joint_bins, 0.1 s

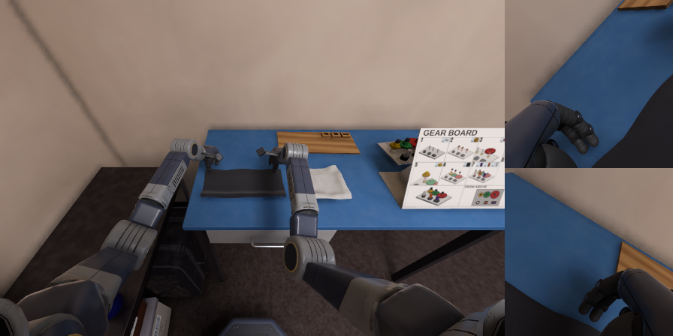R joints -21 47 27 54 -12 -55 2, 699 -86 881, 8 16 -98, 100 -2 8, 31, tips 15 24 124, 24 70 126, 6 70 125, -10 40 66, -21 39 59. L joints 16 52 -36 50 30 -54 -6, 705 172 878, 6 0 -100, -96 27 -6, 31, tips 15 -24 124, 24 -70 125, 6 -70 125, -9 -40 66, -21 -39 60. Torso joints 615. Base. Head 0 46. Camera 116 1 1478, 69 0 -72, 0 -100 0

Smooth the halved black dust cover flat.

121 123 126 135 114 130 145 82 128 128 128 128 128 128 128 128 128 128 128 128 128 128 128 130 128 129 127 143 129 108 83 128 128 128 128 128 128 128 128 128 128 128 128 128 128 128 128 128 128 128 128 128
